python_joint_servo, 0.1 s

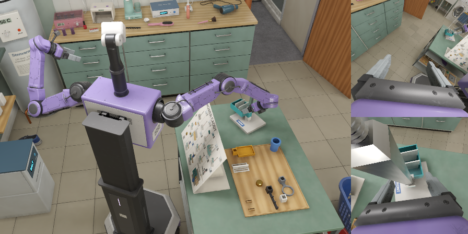R joints 110 34 -29 57 86 -84 77, 544 -542 114, 38 50 -78, 79 -61 0, 82. L joints 146 126 87 121 74 124 -63, 316 452 419, 61 -50 -62, -57 -82 10, 94. Torso joints 832. Base. Camera -881 -658 1419, 65 28 -70, 36 -93 -3
right.servo_j([1.916, 0.601, -0.514, 0.998, 1.494, -1.465, 1.342])
right.gripper.move(0.082)
left.servo_j([2.544, 2.205, 1.512, 2.117, 1.299, 2.159, -1.095])
left.gripper.move(0.094)
torso.move(0.832)
base.move(0.000, 0.000, 0.000)

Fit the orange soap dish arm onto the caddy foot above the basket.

right.servo_j([1.935, 0.604, -0.527, 1.007, 1.490, -1.475, 1.345])
left.servo_j([2.544, 2.206, 1.513, 2.117, 1.299, 2.159, -1.096])
